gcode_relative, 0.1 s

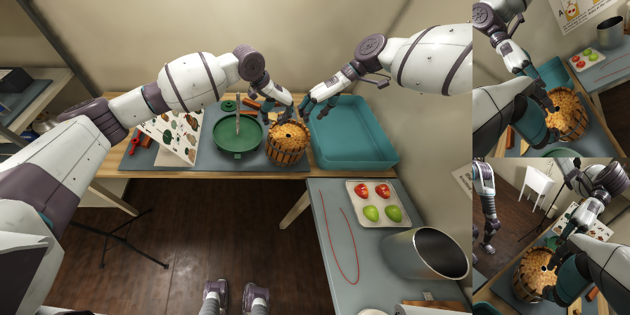R 689 -241 235, -1 0 -100, -23 97 0, 34, tips 21 30 153, 30 86 155, 6 84 154. L 651 -86 233, 0 1 -100, -22 97 1, 34, tips 21 -31 153, 31 -85 155, 6 -85 154. Base. Head 6 56. Camera 130 8 732, 56 6 -83, 11 -99 0

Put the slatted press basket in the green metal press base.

T1 G91 G1 X0.2 Y-0.4 Z-7.5 A0.1 B-0.1 C0.2 S35.0
T2 G91 G1 X-0.8 Y-0.7 Z-7.7 A0.0 B0.0 C0.2 S34.6
